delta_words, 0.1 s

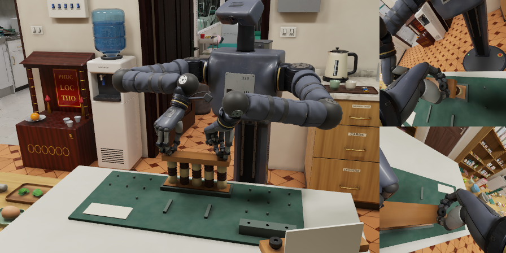R -68 480 1091, 1 100 0, -67 0 -74, 19, tips 14 30 124, 23 64 125, 6 65 125, -10 41 57, -21 40 52. L 96 480 1051, 0 100 0, 36 0 -93, 19, tips 17 -29 124, 24 -62 125, 7 -64 125, -10 -41 57, -22 -40 52. Base. Camera 630, -1 35 94, 100 2 0

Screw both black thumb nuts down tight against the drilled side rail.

R away 1 ccw 24 open 3t500498500i500502500m500502500r500500501l500499501 L left 1 away 2 ccw 23 open 2t500501500i500499500m500499500r500501501l500500501 B500500500
